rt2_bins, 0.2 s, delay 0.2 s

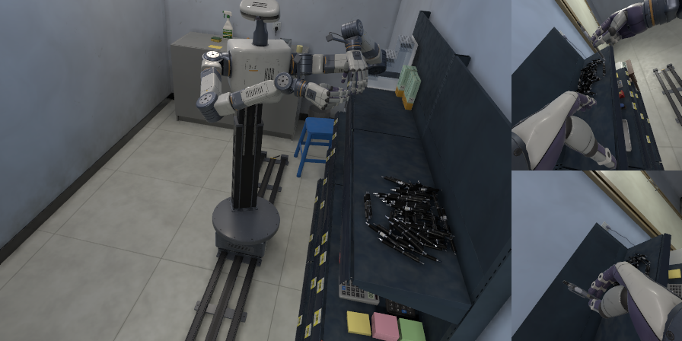R 631 192 1406, 5 100 -1, 100 -5 -5, 5, tips 13 34 125, 23 54 126, 6 55 125, -10 43 57, -22 41 52. L 431 302 1349, 0 0 -100, -100 0 0, 96, tips 15 12 123, 21 -106 124, 4 -106 125, -13 -107 122, -28 -104 102. Base. Camera 1722 -376 1890, -79 19 -58, 19 98 6

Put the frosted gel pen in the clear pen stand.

0 128 128 128 128 128 128 255 128 128 128 128 128 128 128 128 128 128 128 128 128 128 128 128 128 128 128 128 128 0 128 128 128 128 128 128 128 128 128 128 128 128 128 128 128 106 141 155
